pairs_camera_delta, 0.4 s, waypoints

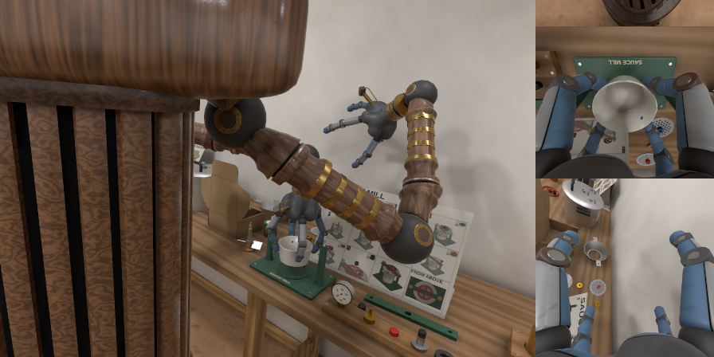R 306 -153 1071, -41 27 87, 91 13 39, 195, tips 0 -110 179, 109 0 179, 0 109 179, -109 0 179. L 85 214 934, -8 97 24, -99 -6 -10, 96, tips 0 57 179, 56 0 179, 0 -58 179, -57 0 179. Base. Camera 1304, 8 -97 -25

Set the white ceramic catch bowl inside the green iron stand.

R: position x=+0 y=+0 z=+0 rotation rx=+0.1 ry=+0.0 rz=+0.0 index index_x=+0 index_y=+0 index_z=+0 | L: position x=-2 y=+8 z=+3 rotation rx=+0.1 ry=+0.0 rz=-0.4 grip=-15 thumb thumb_x=+0 thumb_y=-11 thumb_z=-3 index index_x=-15 index_y=-1 index_z=-4 middle middle_x=+0 middle_y=+16 middle_z=-4 ring ring_x=+16 ring_y=+0 ring_z=-3
